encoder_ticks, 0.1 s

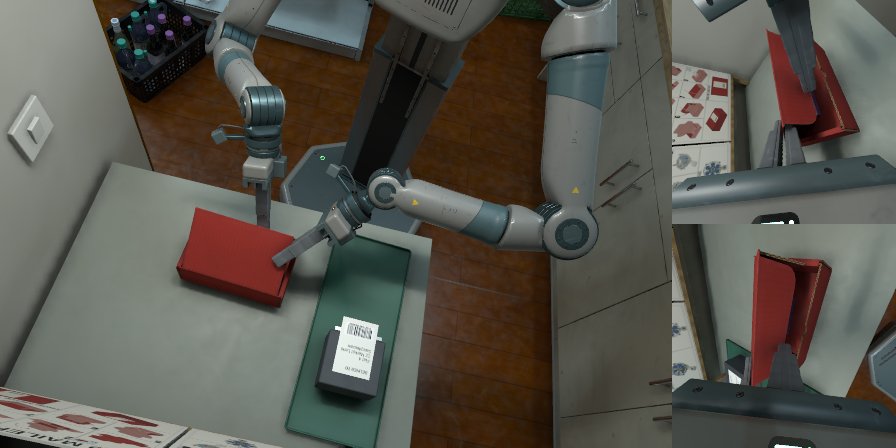R joints 24 19 -39 116 26 -87 119, 584 -47 969, 44 33 -84, -81 -25 -53, 0. L joints 48 35 -82 114 6 -53 1, 629 26 979, 69 -43 -58, -69 -15 -71, 6. Torso joints 892. Base. Camera 960 189 1909, -44 -10 -89, -51 85 15
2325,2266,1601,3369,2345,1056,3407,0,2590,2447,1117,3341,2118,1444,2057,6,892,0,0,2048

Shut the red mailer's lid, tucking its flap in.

2315,2265,1599,3359,2335,1071,3407,0,2556,2439,1117,3341,2028,1433,2059,0,892,0,0,2048
